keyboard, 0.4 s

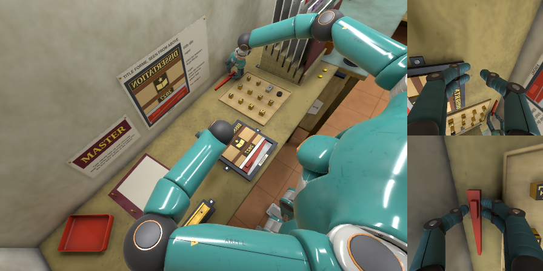R 100 714 832, -18 95 27, 67 32 -67, 22, tips 0 -20 146, 12 18 147, -12 18 147. L -43 646 352, -23 91 35, -71 -40 58, 17, tips 0 18 145, 12 -16 147, -12 -17 147. Base. Camera 740, -7 85 52, 100 8 0

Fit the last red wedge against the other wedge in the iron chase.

R> d7 s9 k3 e4 l3
